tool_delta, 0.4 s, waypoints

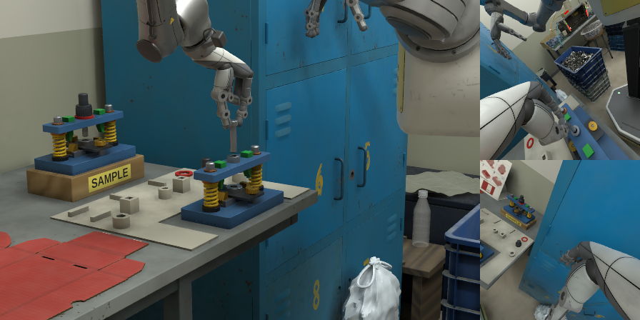R 209 154 1771, 7 99 -14, -84 14 52, 104, tips 9 -10 133, 25 112 135, 7 113 135, -11 113 131. L -15 293 1457, 0 100 0, -68 0 -73, 5, tips 16 -35 134, 17 -64 135, 7 -49 68, -11 -47 60. Camera 466, 0 25 97, 100 1 0

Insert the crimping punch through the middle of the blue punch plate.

R500500500 L500499507499500500495t501486496i502513495m500500500r500500500
